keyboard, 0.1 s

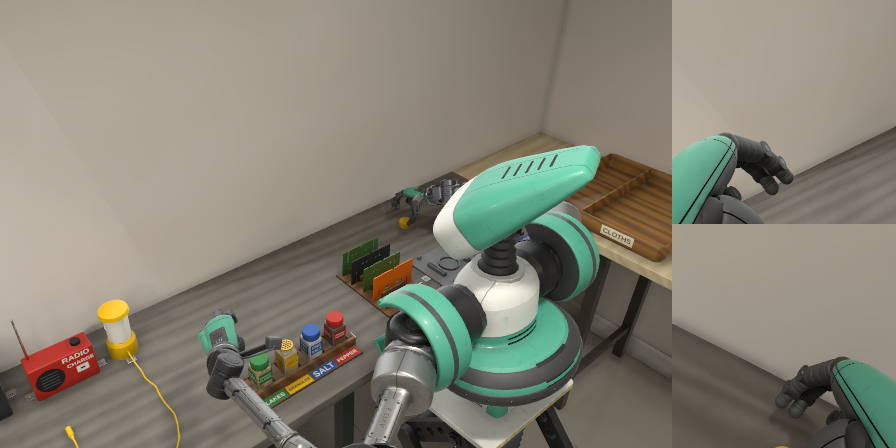R 217 1063 1643, -29 94 16, -51 -30 80, 61, tips 15 9 124, 23 85 126, 6 84 125, -10 40 66, -22 39 60. L -218 911 923, 9 80 59, 45 50 -74, 60, tips 15 -9 124, 24 -84 126, 6 -84 125, -10 -40 66, -22 -39 60. Base. Camera 1130, 0 56 83, 100 0 0

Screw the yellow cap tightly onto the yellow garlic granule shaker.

R> d2 w5 l1 L> x1
